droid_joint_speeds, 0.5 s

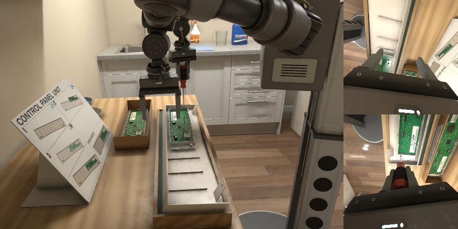R joints 121 10 -125 116 -52 17 -113, 451 -104 209, -1 0 -100, 82 57 -1, 28. L joints 116 46 -118 129 -73 9 97, 418 310 201, -2 1 -100, 95 30 -1, 91. Torso joints 775. Base. Camera 171 1025 516, 26 -88 -38, -96 -27 -3

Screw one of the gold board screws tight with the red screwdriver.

[-0.03, 0.00, -0.01, -0.01, 0.00, -0.03, -0.06, 1.00, 0.00, 0.00, 0.00, -0.01, 0.00, 0.00, 0.00, 0.18, 0.000, 0.000, 0.000, 0.000]
